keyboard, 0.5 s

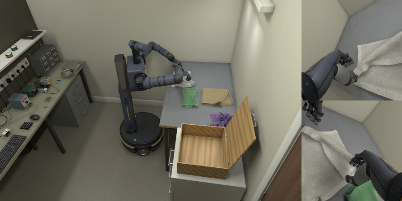R 272 1450 1920, 0 100 0, 87 0 50, 39, tips 15 20 124, 21 74 125, 4 74 125, -13 75 121, -27 76 109. L 218 1450 2135, 0 100 0, -89 0 -45, 39, tips 15 -20 124, 21 -74 125, 4 -74 125, -12 -75 121, -28 -76 109. Base. Camera 1517, -4 67 74, 100 7 0

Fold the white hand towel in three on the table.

R> d6 f2 q1 L> f3 s1 q3
